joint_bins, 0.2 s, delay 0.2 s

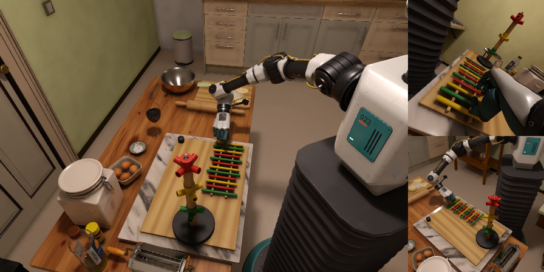R joints -24 66 56 141 -80 -115, 178 -521 829, 8 34 -94, 53 79 33, 9, tips 17 30 106, 18 65 108, 6 43 74, -10 40 66, -22 39 60. Torso joints 432. Base. Camera 573 282 1712, -24 -69 -69, -93 36 -3

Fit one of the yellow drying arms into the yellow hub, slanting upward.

129 126 122 130 127 121 26 128 128 128 128 128 128 128 128 128 128 128 128 128 128 128 128 128 128 128
